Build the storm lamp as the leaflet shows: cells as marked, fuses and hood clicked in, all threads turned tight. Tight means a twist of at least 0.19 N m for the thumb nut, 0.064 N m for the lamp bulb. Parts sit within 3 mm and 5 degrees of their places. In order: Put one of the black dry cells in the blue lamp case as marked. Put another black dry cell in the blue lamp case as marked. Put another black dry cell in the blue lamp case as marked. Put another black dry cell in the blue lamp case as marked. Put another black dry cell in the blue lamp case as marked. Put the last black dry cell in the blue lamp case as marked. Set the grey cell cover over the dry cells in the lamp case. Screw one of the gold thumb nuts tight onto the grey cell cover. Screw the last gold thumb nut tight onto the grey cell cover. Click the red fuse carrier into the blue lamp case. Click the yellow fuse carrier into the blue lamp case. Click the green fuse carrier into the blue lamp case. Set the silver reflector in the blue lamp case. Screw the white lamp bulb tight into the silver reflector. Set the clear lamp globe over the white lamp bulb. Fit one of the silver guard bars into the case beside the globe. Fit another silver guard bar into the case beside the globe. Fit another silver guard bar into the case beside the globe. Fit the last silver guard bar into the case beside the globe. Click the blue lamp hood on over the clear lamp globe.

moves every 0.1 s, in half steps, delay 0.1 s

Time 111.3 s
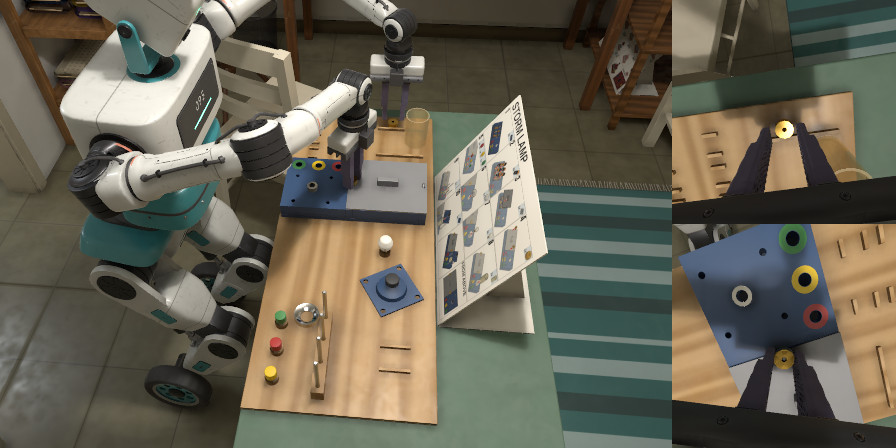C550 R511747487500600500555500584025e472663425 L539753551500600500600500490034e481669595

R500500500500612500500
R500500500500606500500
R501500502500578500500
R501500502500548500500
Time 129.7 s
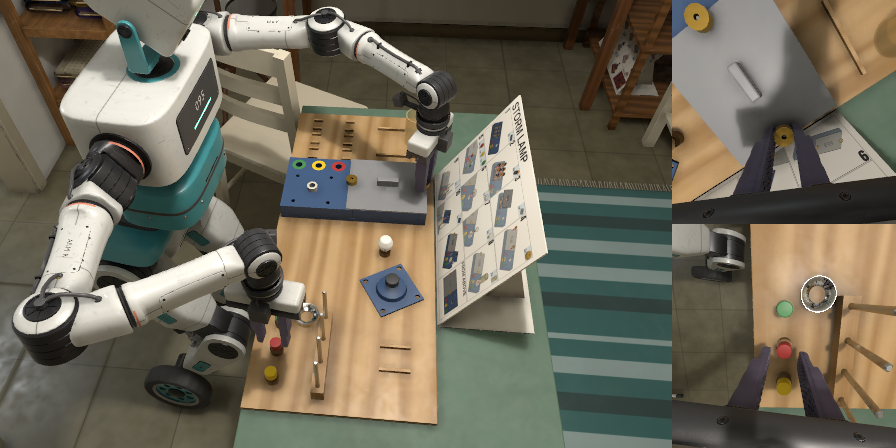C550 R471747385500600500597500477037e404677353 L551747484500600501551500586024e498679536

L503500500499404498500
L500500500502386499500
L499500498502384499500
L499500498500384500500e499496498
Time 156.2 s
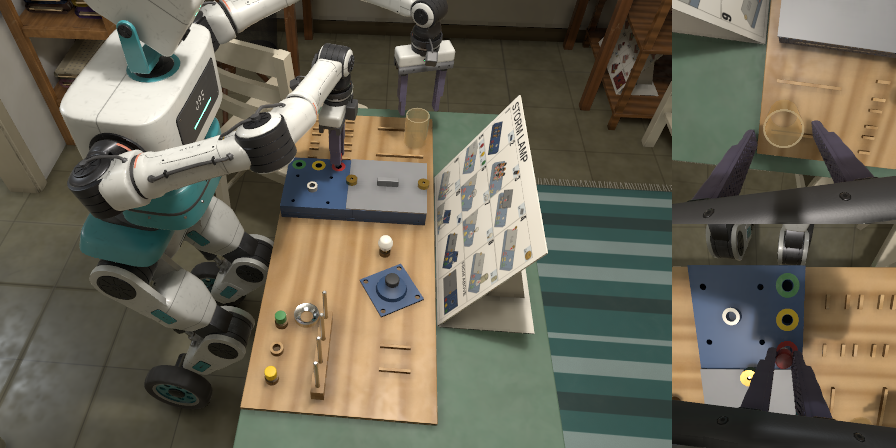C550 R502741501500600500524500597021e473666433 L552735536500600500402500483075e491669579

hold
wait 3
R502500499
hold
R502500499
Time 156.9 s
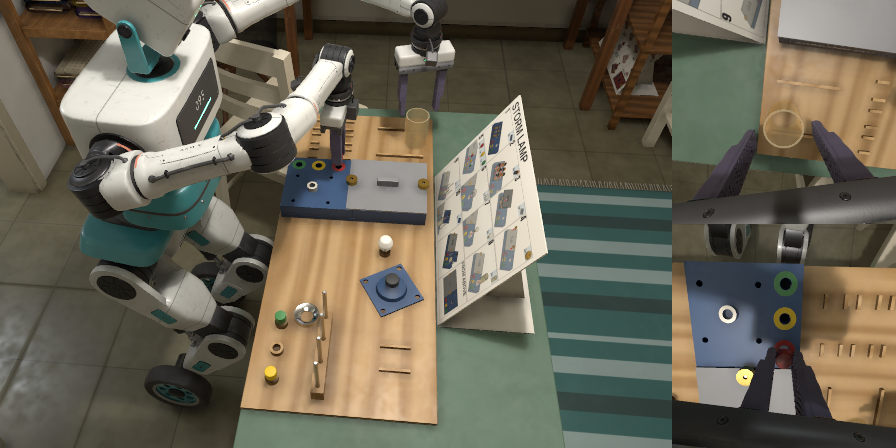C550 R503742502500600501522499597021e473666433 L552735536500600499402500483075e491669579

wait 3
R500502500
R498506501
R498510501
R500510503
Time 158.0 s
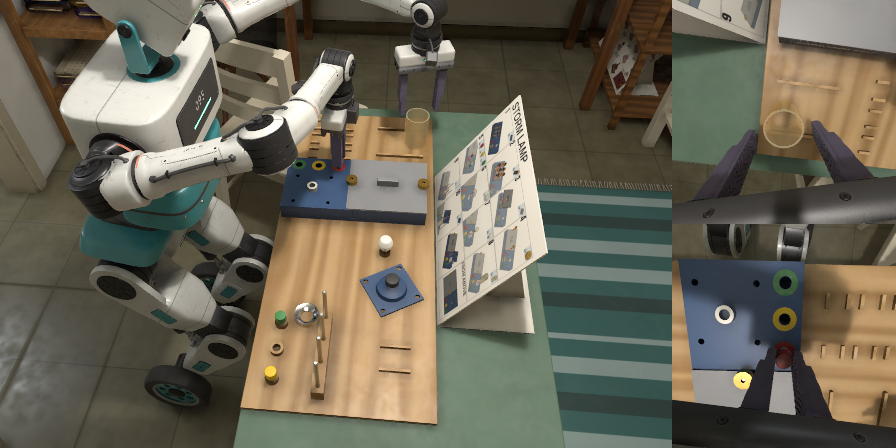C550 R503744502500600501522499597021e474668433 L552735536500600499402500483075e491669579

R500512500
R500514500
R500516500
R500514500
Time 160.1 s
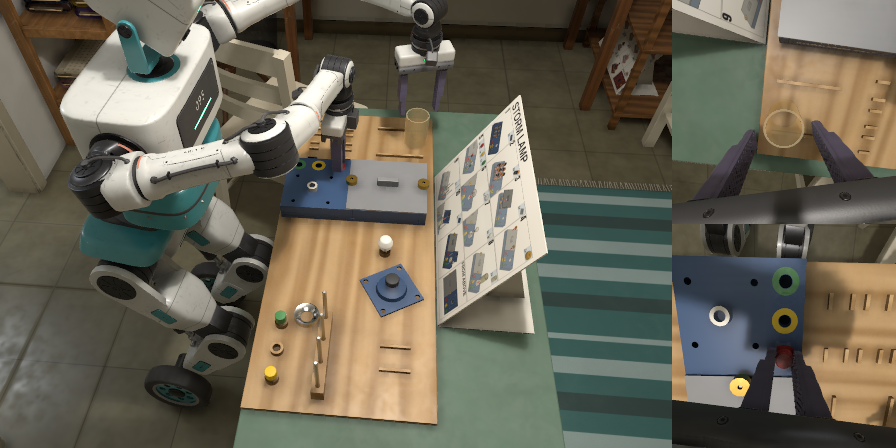C550 R503748502500600501522499597021e474670433 L552735536500600499402500483075e491669579

hold
R500500500500500500516
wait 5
R500498500
R500476500
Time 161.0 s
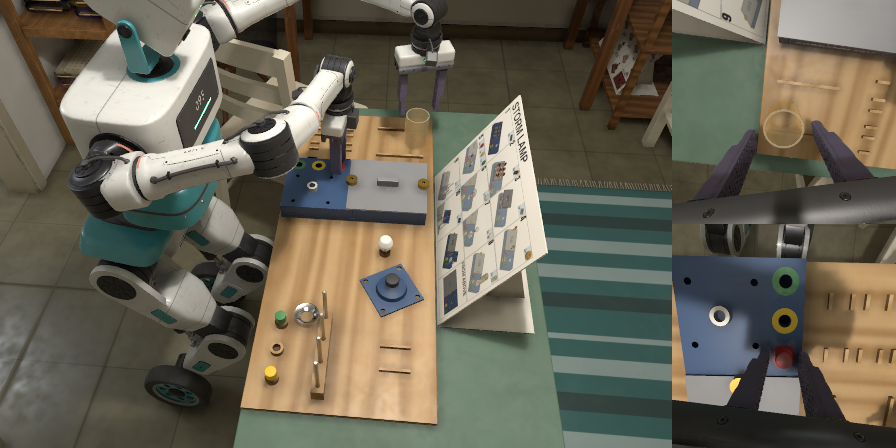C550 R503748502500600501522499597037e474670433 L552735536500600499402500483075e491669579

R499448496
R490448463500482500500
R481468420500458500500
R474488390500444500500
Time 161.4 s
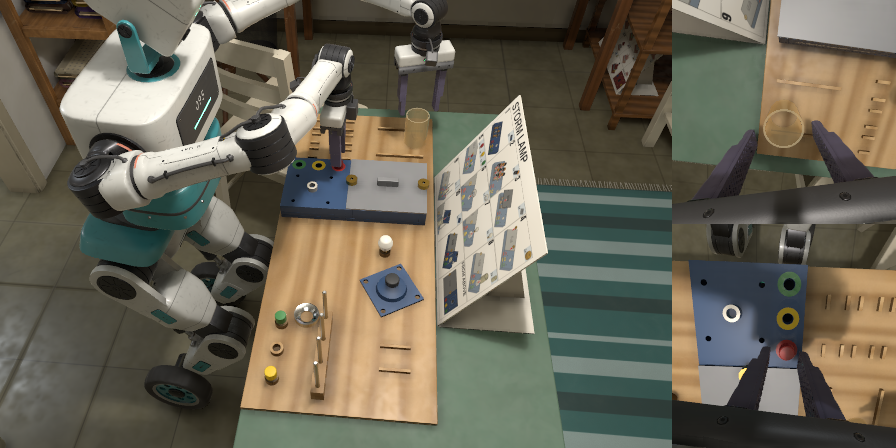C550 R502741501500600501521499598037e473665430 L552735536500600499402500483075e491669579

R471500383500440500500
R469506381498440501500
R469510381498440501500
R469512381498438501500
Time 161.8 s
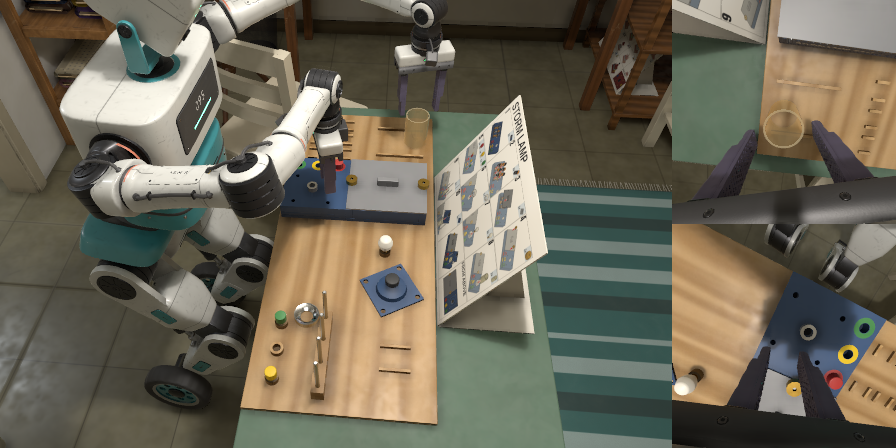C550 R496739475501600501474499597037e468665404 L552735536500600499402500483075e491669579

R469512381498438501500
R469510381497440502500
R471510380497440502500
R471510380498438501500e418516416
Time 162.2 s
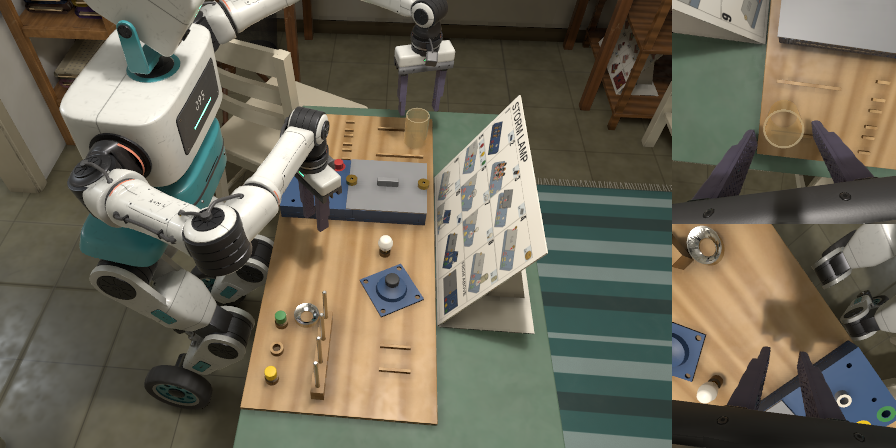C550 R490741452501600502439499579037e456670381 L552735536500600499402500483075e491669579

R469512381498438501500
R471510383498440501500
R471510383498440501500
R471510383498440501500
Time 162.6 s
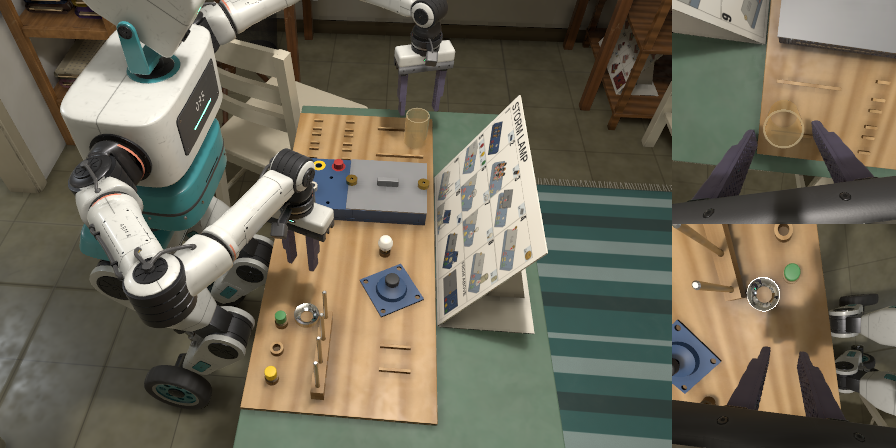C550 R483743423501600501408500538037e437675363 L552735536500600499402500483075e491669579

R469510381498440501500
R471510380498438501500
R472510381497438500500e413518480
R471510387497442500500e422512488
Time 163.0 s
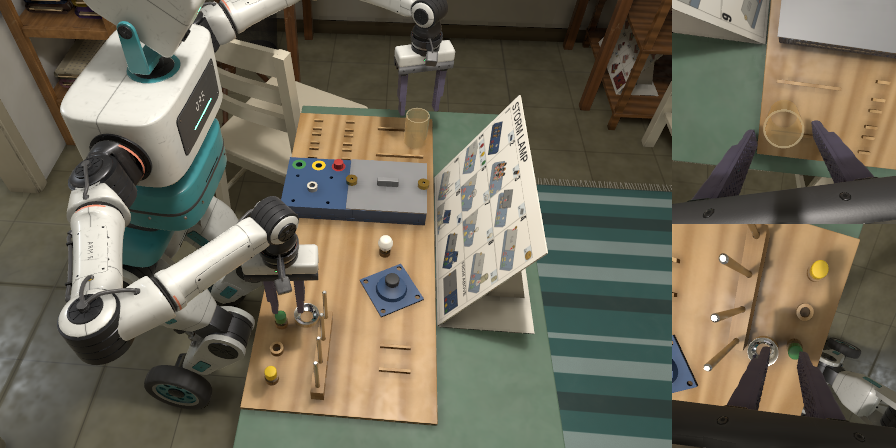C550 R477745401500600502400500499037e415681354 L552735536500600499402500483075e491669579

R473508393497444500500
R479506411498454501500
R486506433498466501500
R493504463498480501500
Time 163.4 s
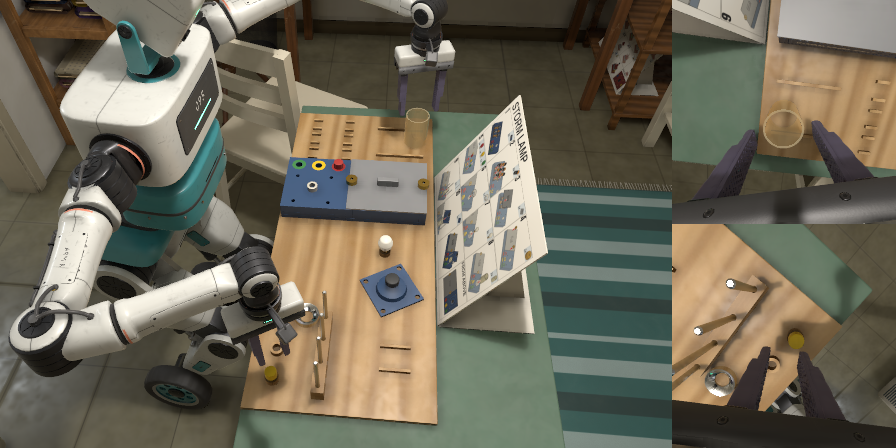C550 R471747375500600501411501455037e399684352 L552735536500600499402500483075e491669579

hold
R499500498
R500500500497500500500
hold
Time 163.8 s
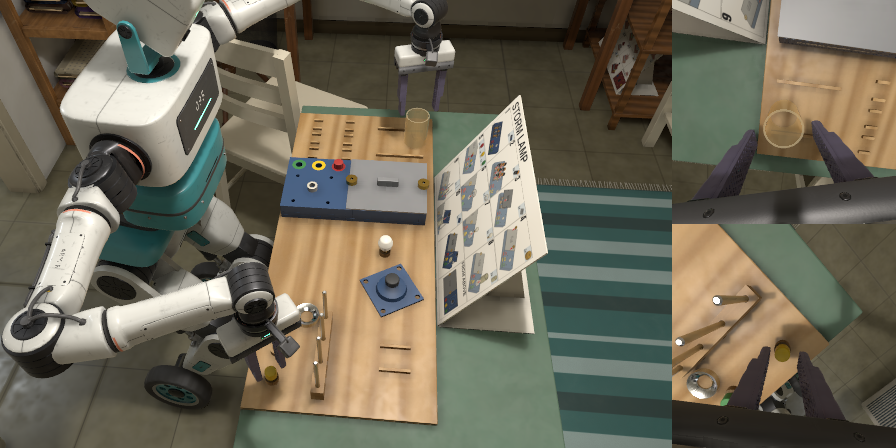C550 R470748370500600501415500447037e397685352 L552735536500600499402500482075e491669579

hold
R501510504
R502526506
R501532504
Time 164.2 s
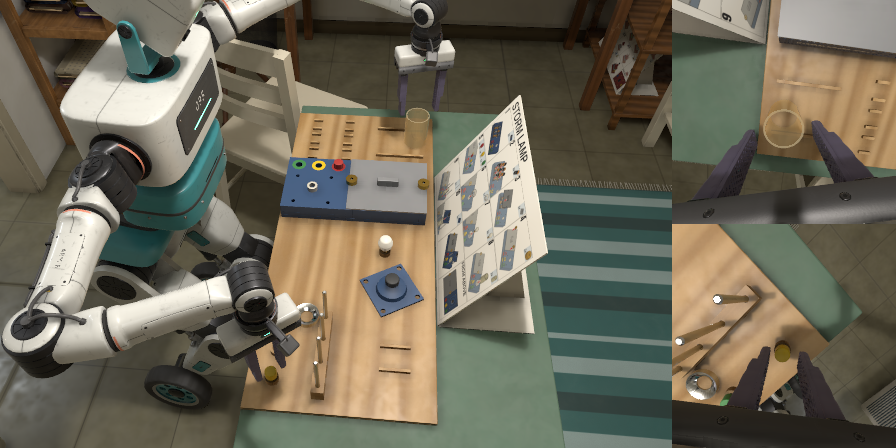C550 R470748371500600500415500447037e397685352 L552735536500600499402500483075e491669579

R500528503
R500518503
hold
hold
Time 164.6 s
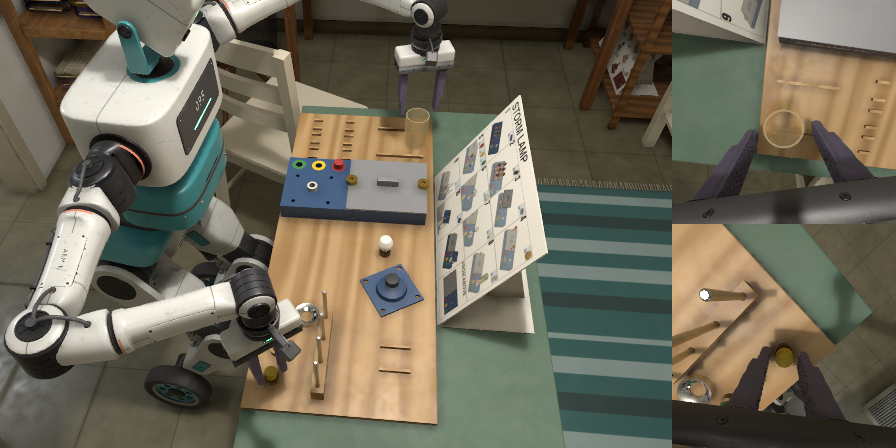C550 R470754371500600500415500447037e398686352 L552735536500600499402500483075e491669579

hold
hold
R500500500500500500473
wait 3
R502498499
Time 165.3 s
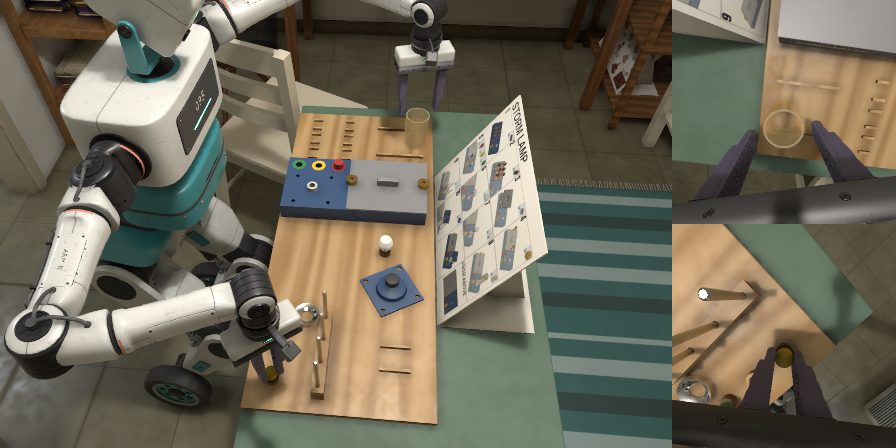C550 R470754371500600500415500447021e398686352 L552735536500600499402500483075e491669579

R502476499
R501448502
R505434531500496500500
R510434567500492500500
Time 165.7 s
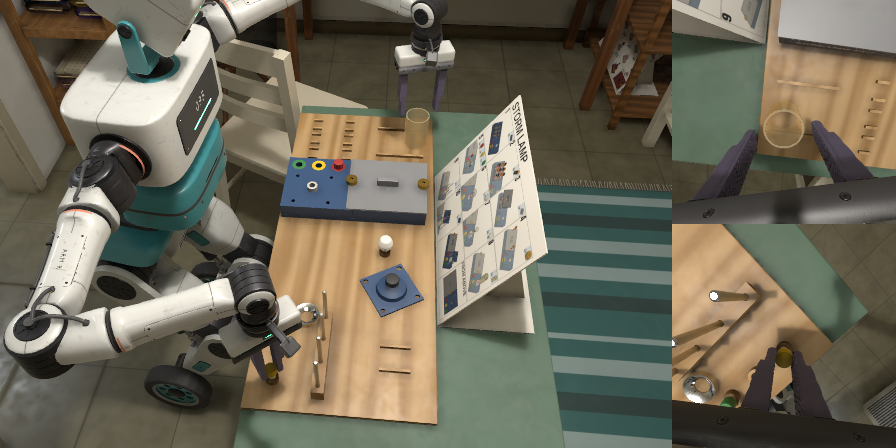C550 R470749371500600500415500447021e398685352 L552735536500600500402500483075e491669579

R514450597500490500500
R517472614500488500500e569470509
R519488620501486502500
R519494620501486502500
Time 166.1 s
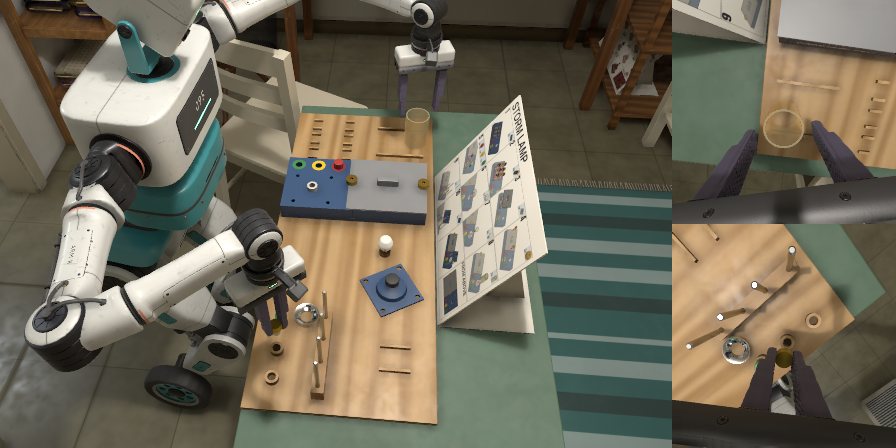C550 R473738391500600499419500441021e409680353 L552735536500600500402500482075e491669579

R519498623503486500500
R519498623502486499500e597474540
R519498623502486499500e597470550
R519498623503486500500e597474560
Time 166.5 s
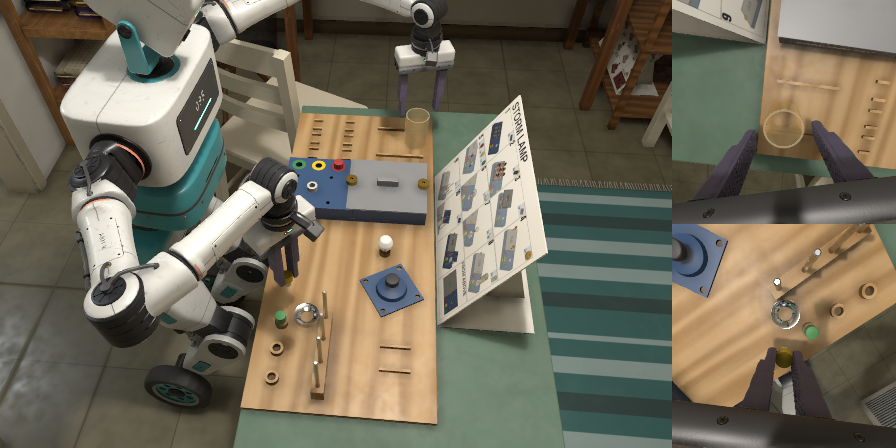C550 R477737417500600499426499433021e430674360 L552735536500600500402500483075e491669579

R520500622503486500500e594480570
R521500623502486499500e591486580
R520498625503486498500e583486588
R519498623503486500500e574488594
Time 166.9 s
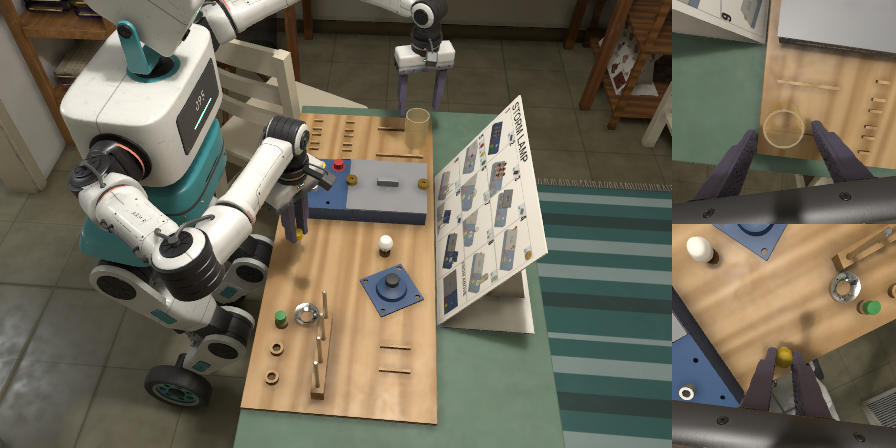C550 R481737443500600499433499425021e451669376 L552735536500600500402500483075e491669579

R520498622503486500500e565490599
R520500622502486499500
R520500622502486499500
R520502622502486499500
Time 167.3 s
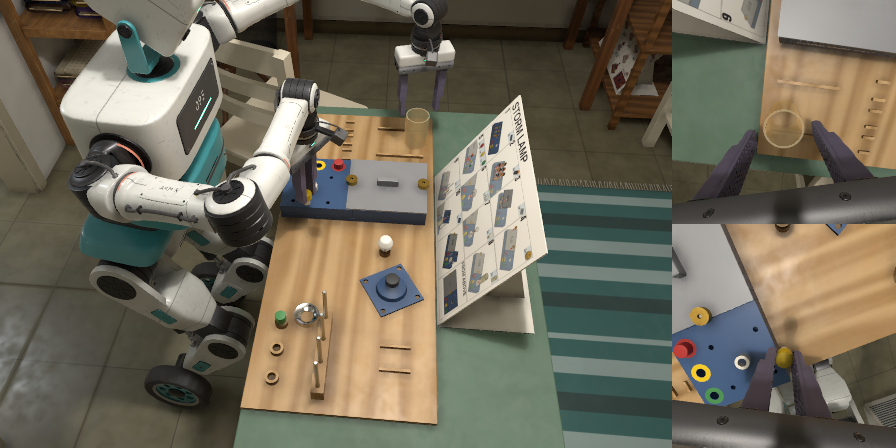C550 R485737470499600499442499419021e467667398 L552735536500600500402500483075e491669579

R521506619503486498500
R520512612503488498500
R517518587502490499500
R512526556502494499500
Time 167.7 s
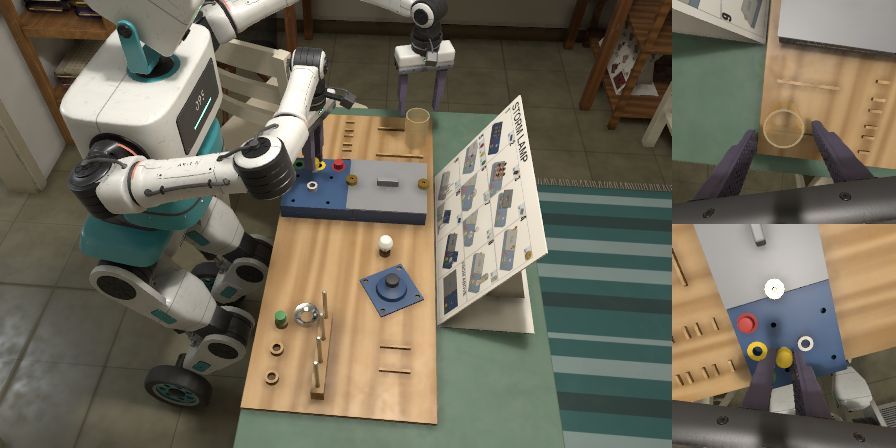C550 R488737493499600499449499414021e474669423 L552735536500600500402500483075e491669579

R509520528 L500500500
hold
hold
hold
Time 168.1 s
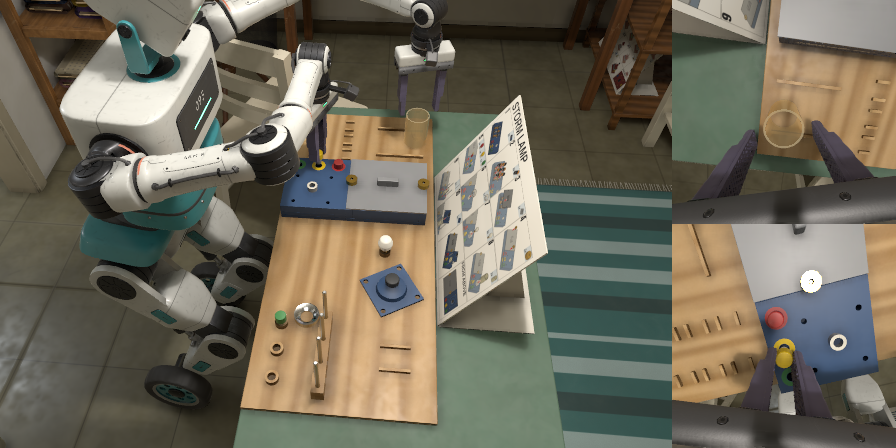C550 R490742504499600500452499412021e474671431 L552735536500600500402500483075e491669579

R502500499500498500500
R502504499
R500508500499500498500
R500510500
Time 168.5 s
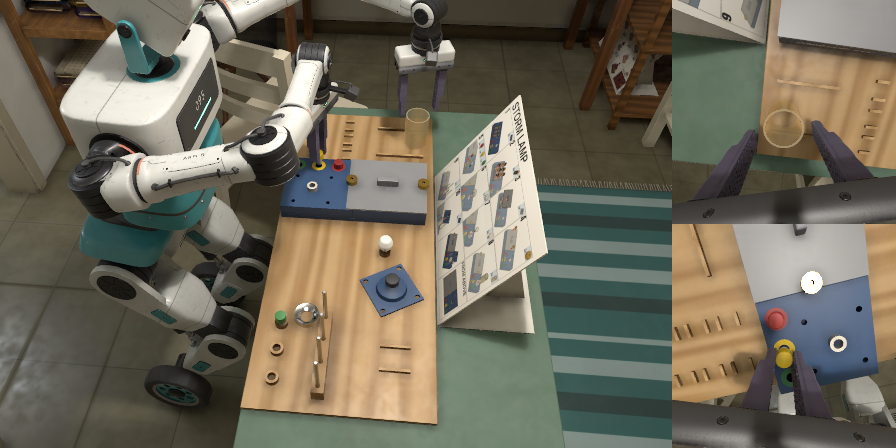C550 R491742504500600500453500412021e474671431 L552735536500600499402500483075e491669579

R499510498
R499510498
R502510499
R502510499
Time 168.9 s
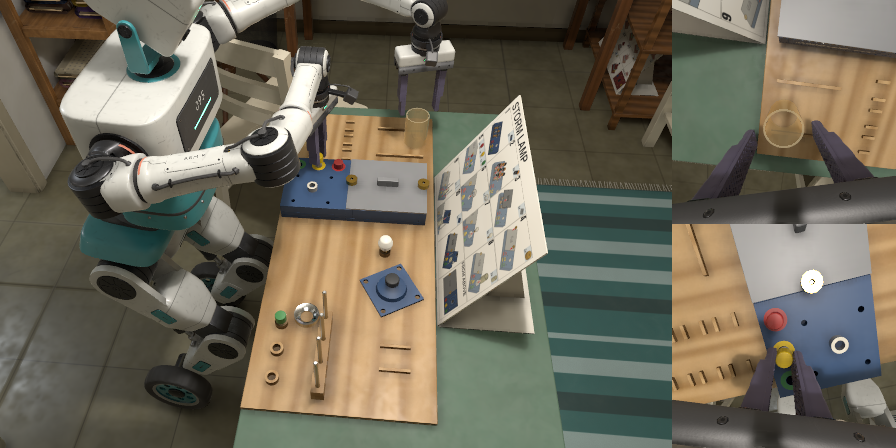C550 R490744504500600499453500412021e475672431 L552735536500600499402500483075e491669579

R500510500
R502512499
R502514499500500500500
R502516499
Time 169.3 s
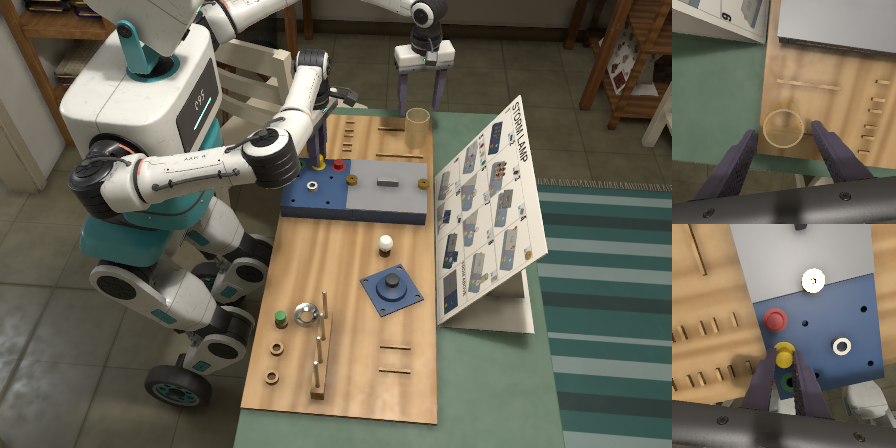C550 R490746504500600500453500412021e475673431 L552735536500600499402500483075e491669579

R502514499
R502516499
R502518499
R502522499
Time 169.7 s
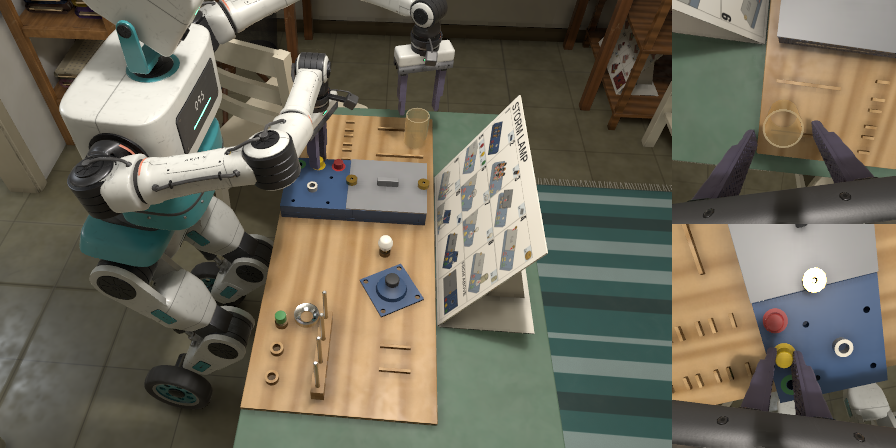C550 R490747504500600500453500412021e475674431 L552735536500600499402500483075e491669579

R502522499
R502518499
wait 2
R502508499
R502498499
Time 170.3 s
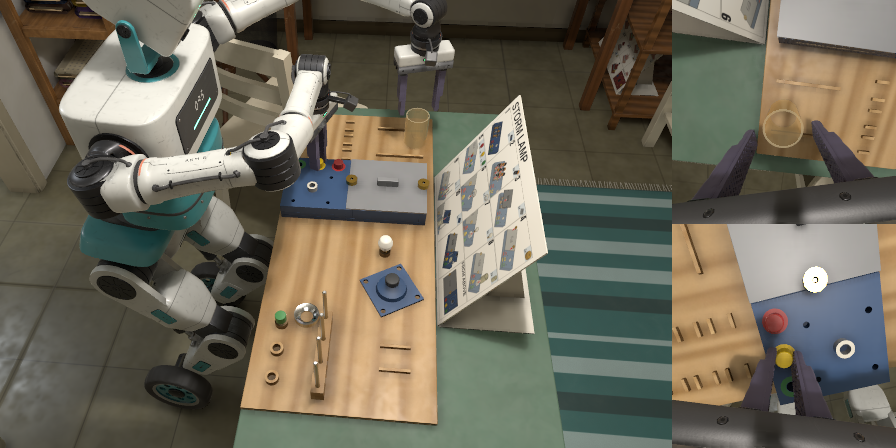C550 R490748504500600500453500412021e475674431 L552735536500600500402500483075e491669579

R502496499
hold
hold
hold
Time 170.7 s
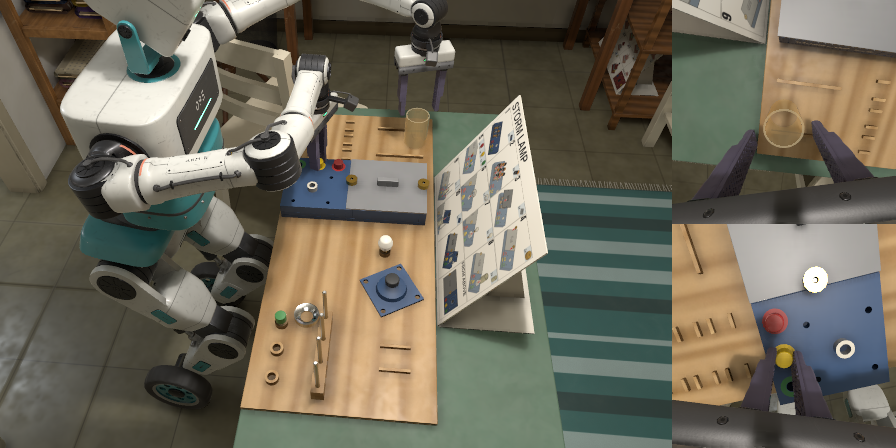C550 R490748504500600500453500412021e475674431 L552735536500600499402500482075e491669579

R500500500500500500500
hold
hold
hold
R500500500500500500516
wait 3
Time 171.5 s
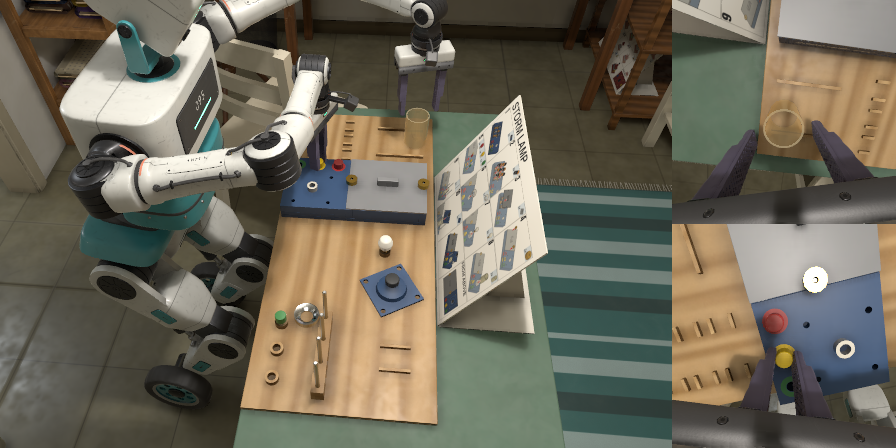C550 R490748504500600500453500412031e475674431 L552735536500600499402500483075e491669579

R500498500
R499476498
R501450494
R495444464
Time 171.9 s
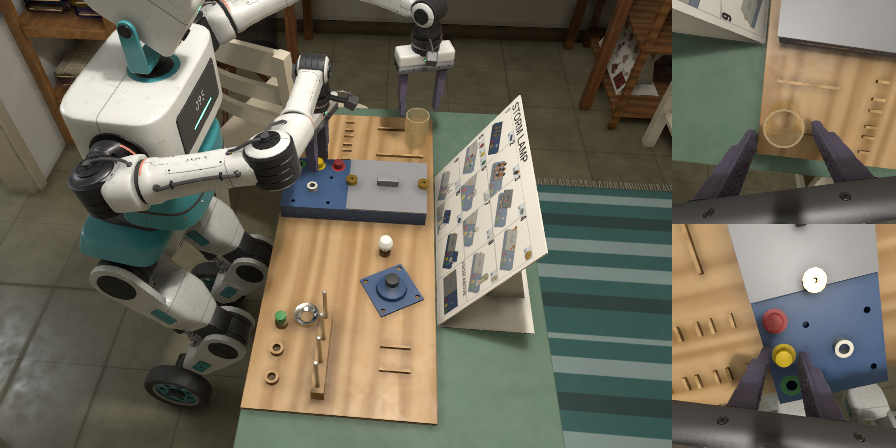C550 R490746504500600500453500412037e475673430 L552735536500600499402500483075e491669579

R487454425
R482476399
R481494387
R480506385
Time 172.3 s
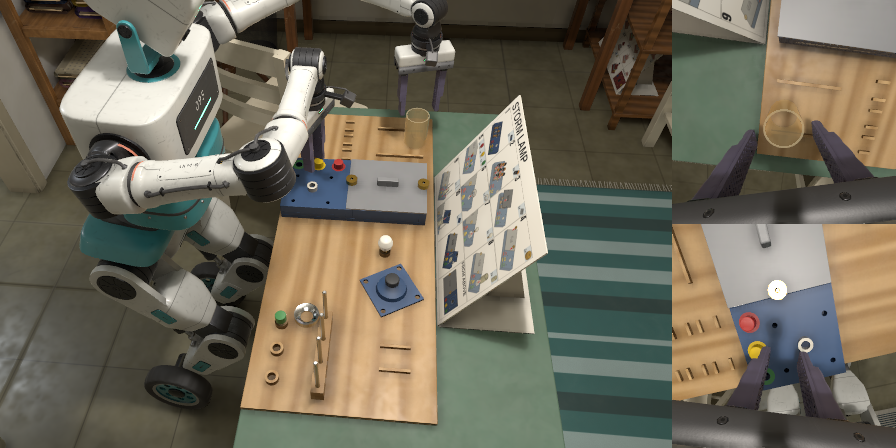C550 R488737490500600500453500412037e473668416 L552735536500600499402500483075e491669579

R479512384
R481516383
R479518384498500501500e444510400
R479518384
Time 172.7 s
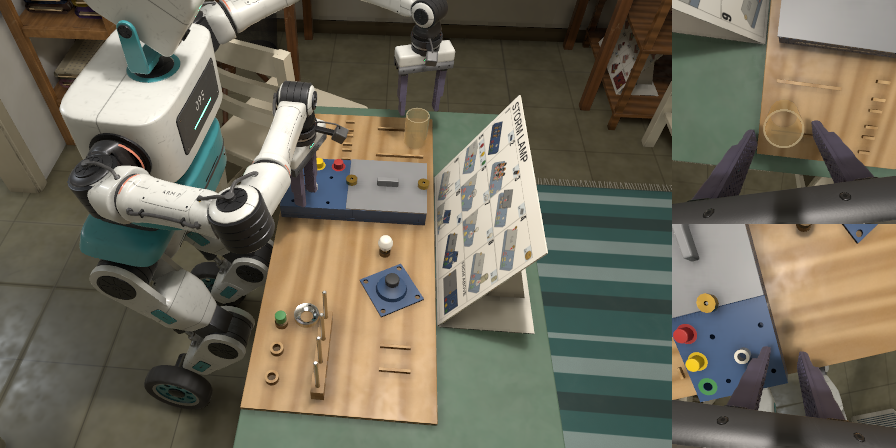C550 R484738465501600501453501412037e464671392 L552735536500600499402500483075e491669579

R479518384
R481518383
R480516385
R480516385e406514433
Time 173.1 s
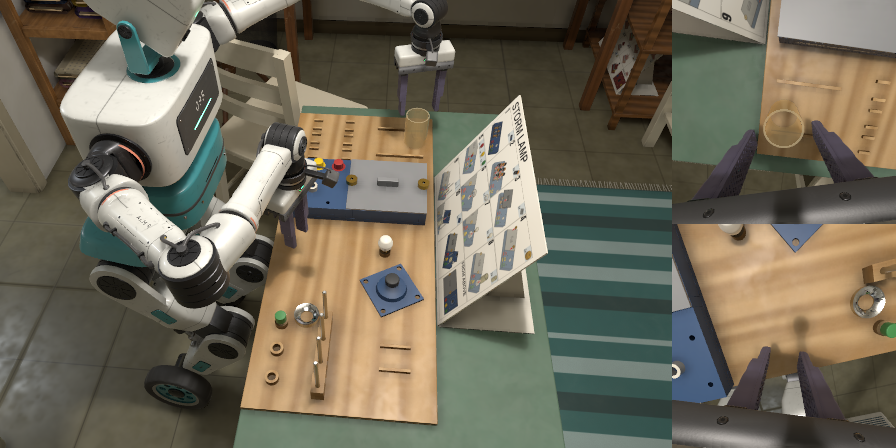C550 R480742439501600501453501412037e448675371 L552735536500600499402500483075e491669579

R480516385
R481514390
R483514396
R486512413
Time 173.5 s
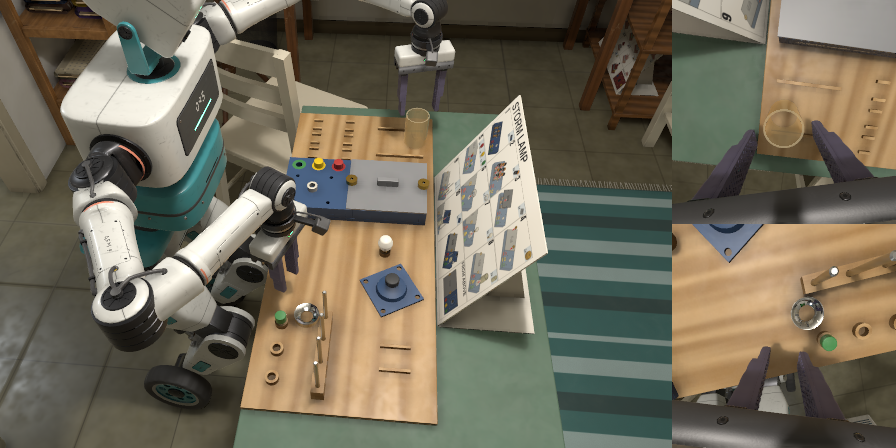C550 R475745415500600501453501412037e426679357 L552735536500600499402500483075e490670579

R488510437
R494506465
hold
hold
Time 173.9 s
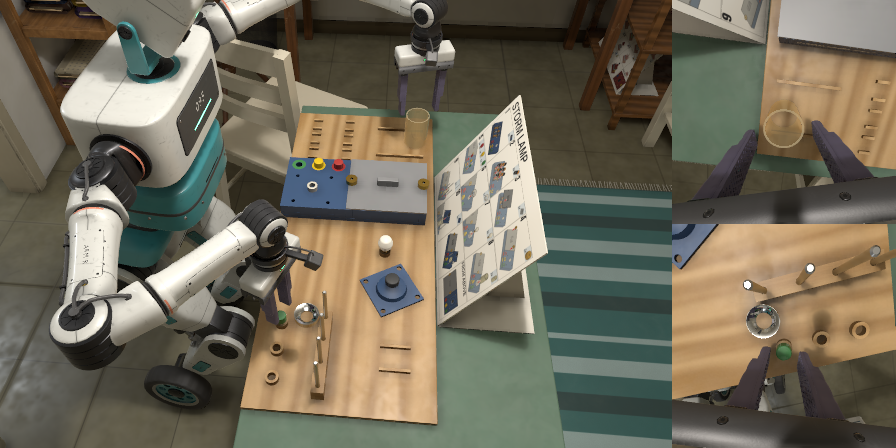C550 R473748401500600501453501412037e414683353 L552735536500600499402500483075e491670579

hold
R500500500
hold
R500504500
R500518503
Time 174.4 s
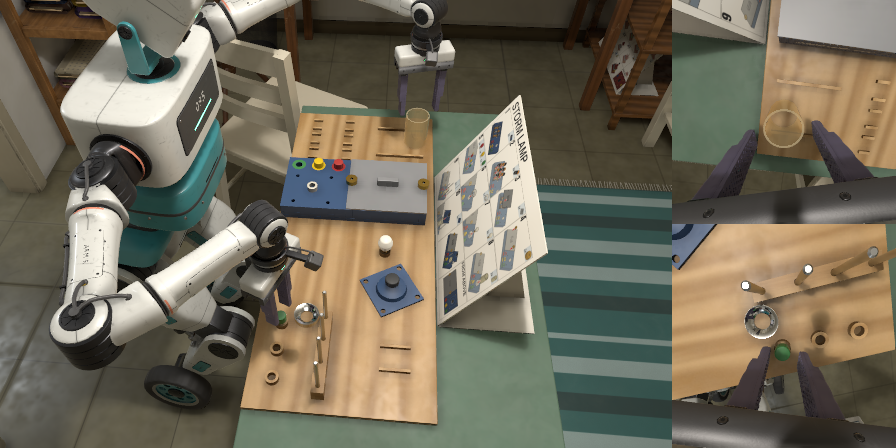C550 R473748400500600500453500412037e414683353 L552735536500600499402500483075e491670579

R501530504
R502530503
R500524500
R500512500
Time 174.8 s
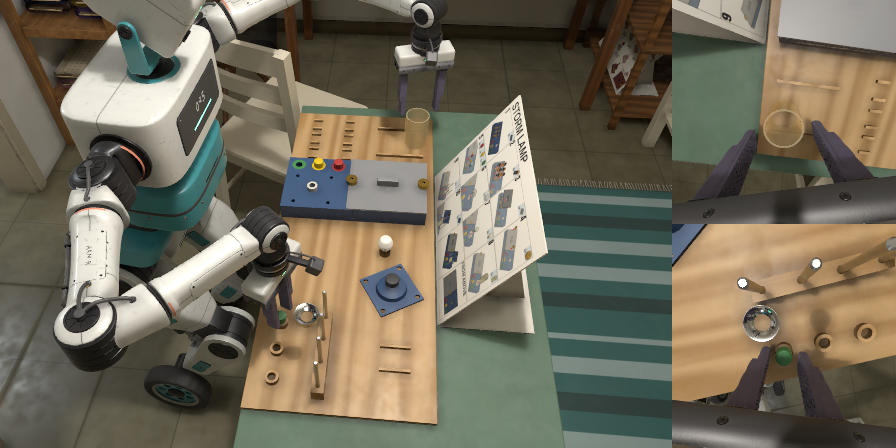C550 R473753401500600500453500412037e415684353 L552735536500600499402500483075e491670579

hold
hold
hold
R500500500500500500473
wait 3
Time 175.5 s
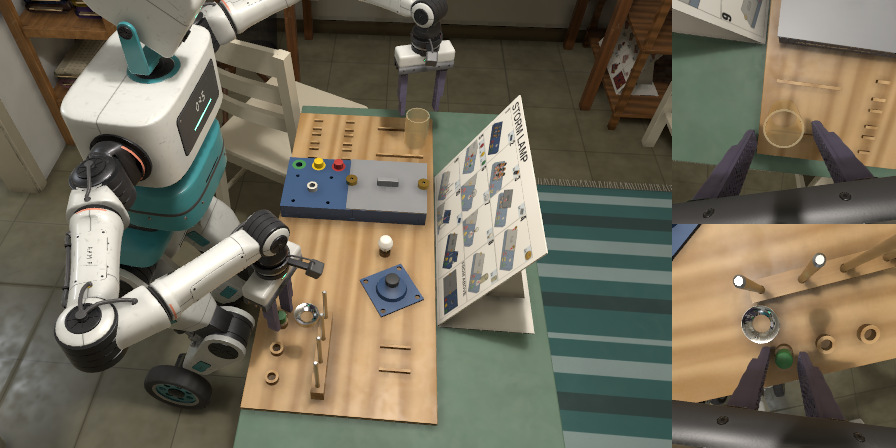C550 R473754401500600500453500412037e415684353 L552735536500600499402500483075e491670579

hold
hold
R500498500
R500478500
R501452502e501478502
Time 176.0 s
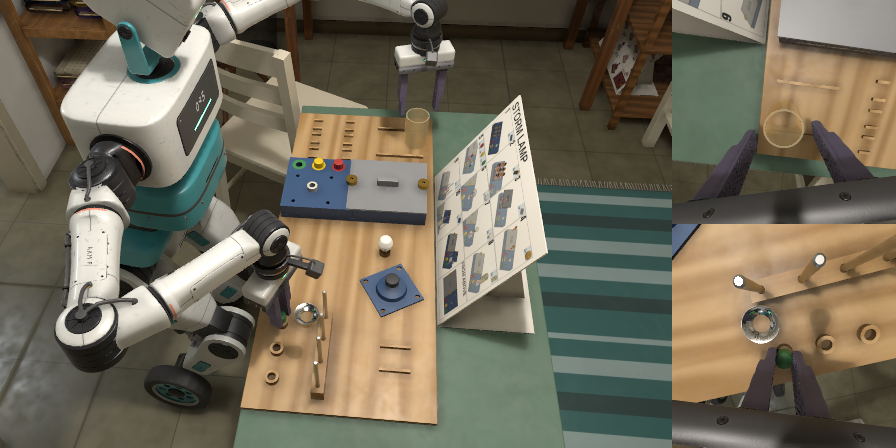C550 R473754401500600500453500412021e415684353 L552735536500600499402500483075e491670579

R503442530
R504448569
R505464598
R506478612
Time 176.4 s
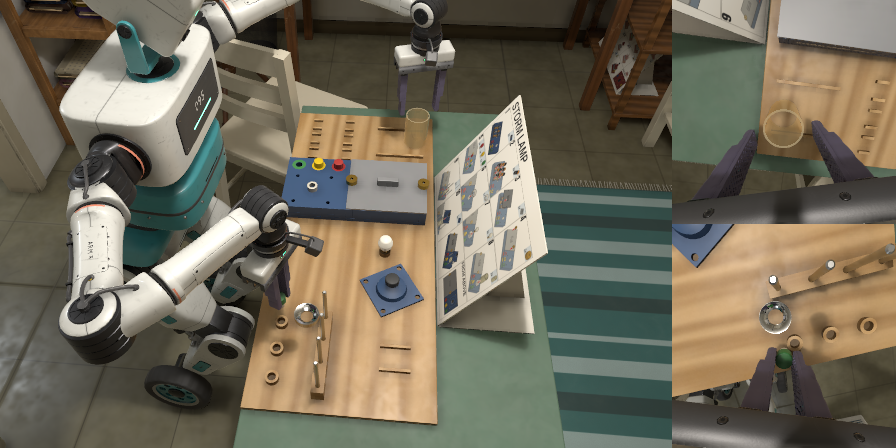C550 R473743408500600500453500412021e420679355 L552735536500600500402500483075e491669579

R507490617
R508496618e597476560
R508498618e593472573
R508498618
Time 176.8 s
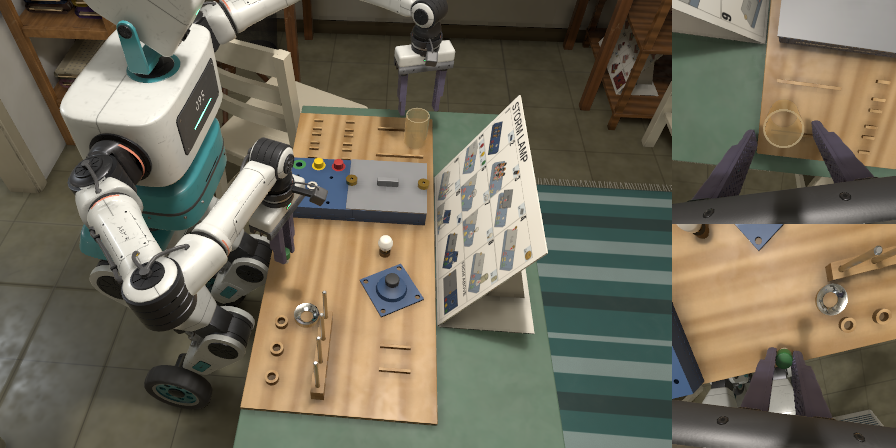C550 R475740433500600499453499412021e442674366 L552735536500600500402500483075e491669579

R505498618
R505498618
R508498618
R508498618
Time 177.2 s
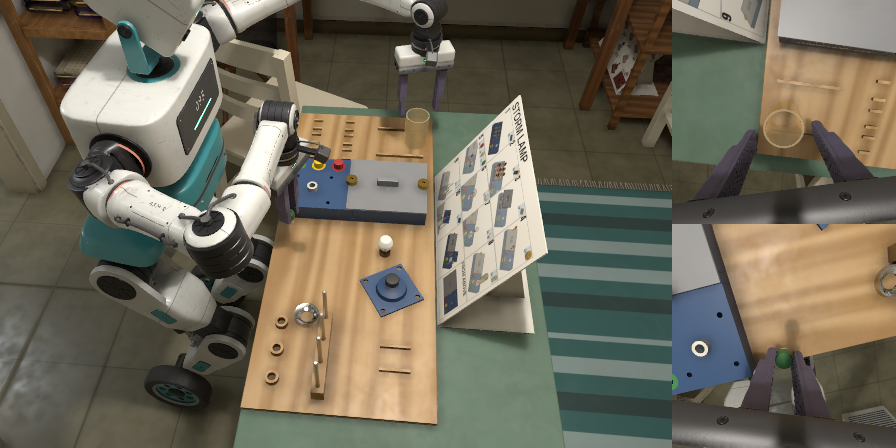C550 R476740459500600499453499412021e460670386 L552735536500600500402500483075e491669579

R508498618e545488608
R508500618
R509502613
R508504606
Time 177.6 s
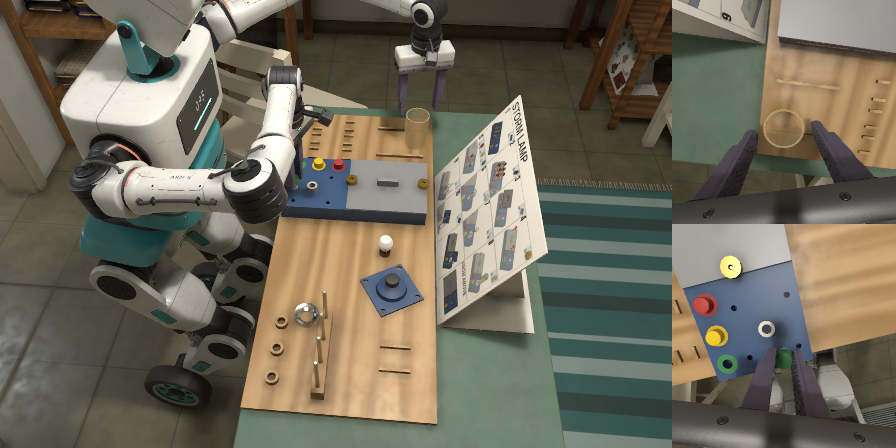C550 R477739485500600499453499412021e471668411 L552735536500600500402500483075e491669579

R506506585
R505510561
R507510532
hold
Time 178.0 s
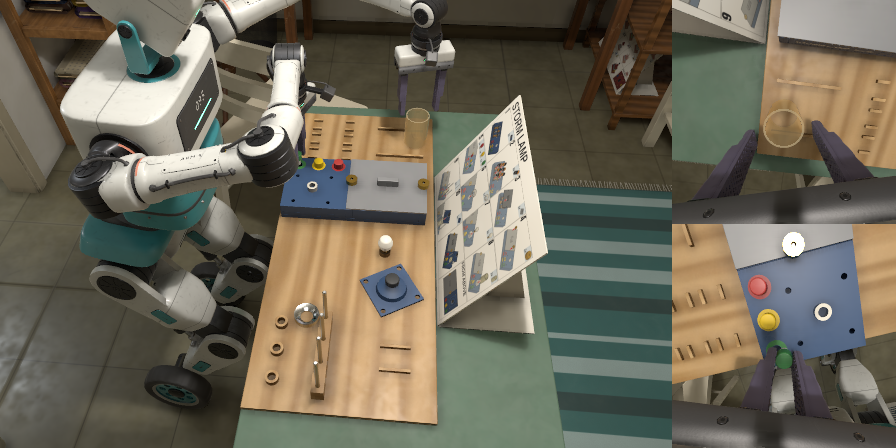C550 R478741502500600499453499412021e474669429 L552735536500600500402500483075e491669579

R501500502
hold
hold
hold
R502502499
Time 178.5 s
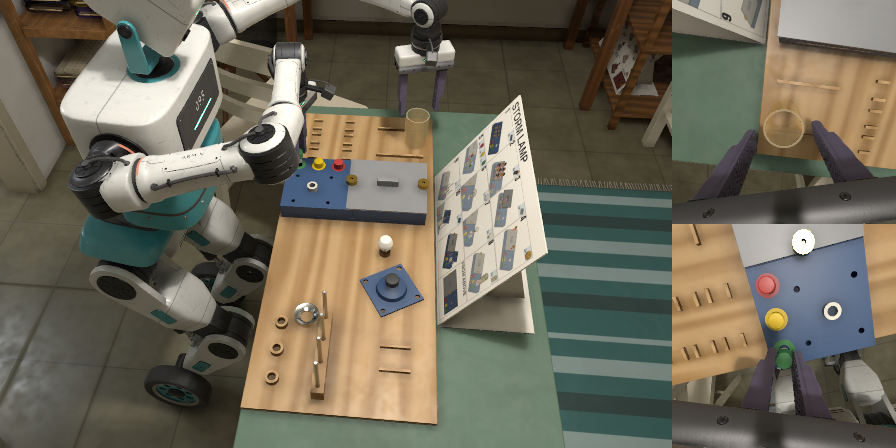C550 R479742505500600500453500412021e474670430 L552735536500600499402500483075e491669579

R502506499
R502508499
R499510498
R499510498
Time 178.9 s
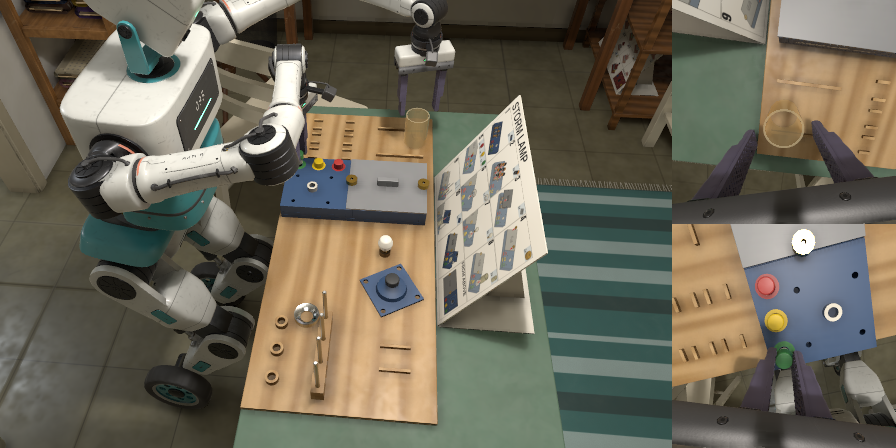C550 R479743505500600500453500412021e474670430 L552735536500600499402500483075e491669579

R500510500
R500510500
R500512500
R500516500
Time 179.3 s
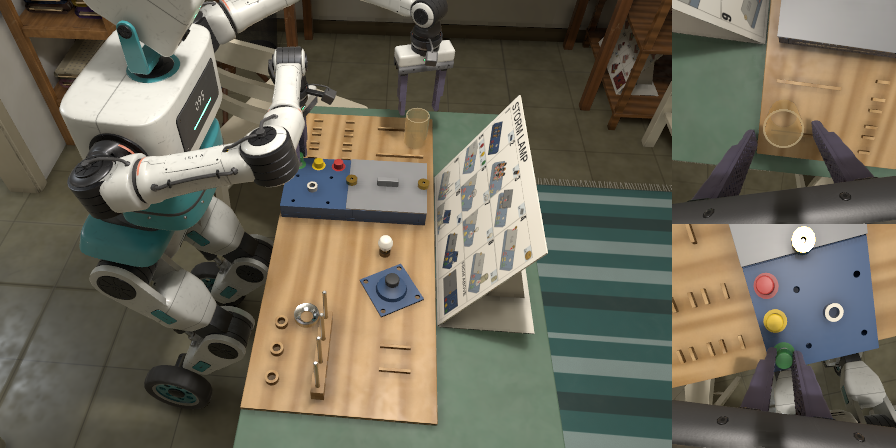C550 R479744505500600500453500412021e474671430 L552735536500600499402500483075e491669579

R500520500
R500524500
R500530500
R500534500
R502526499
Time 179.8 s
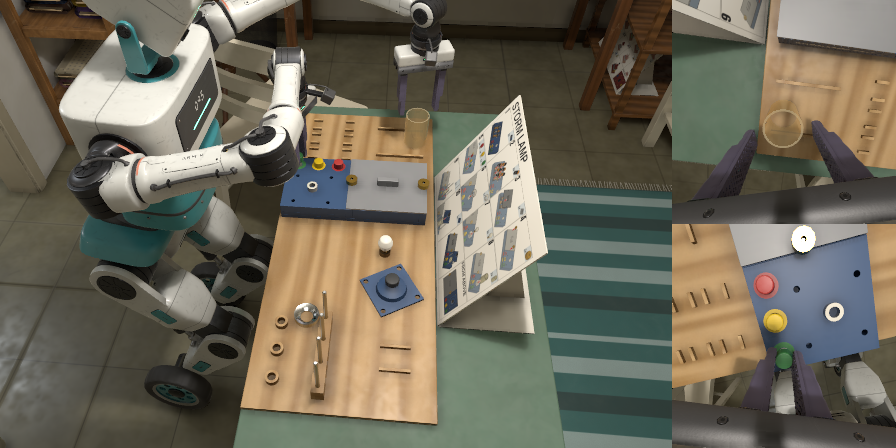C550 R479744505501600500453500412021e474672430 L552735536500600500402500483075e491669579

R502518499
R502522499
R502520499
hold
